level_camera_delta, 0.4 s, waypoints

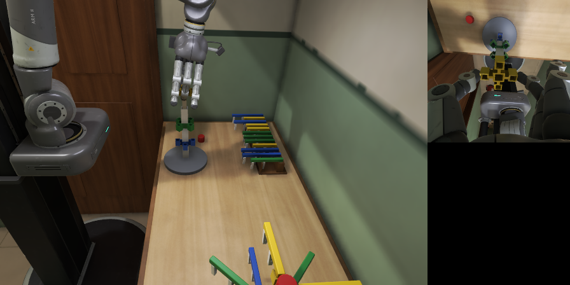R -81 357 803, -17 98 -1, 10 0 -100, 68, tips 0 -47 176, 30 103 174, 0 44 178, -30 104 173. Base. Camera 675, 2 58 81, 100 -4 0

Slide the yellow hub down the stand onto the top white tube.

R500509500500500500485t500510499i500504498m500484498r500504497 B500500500
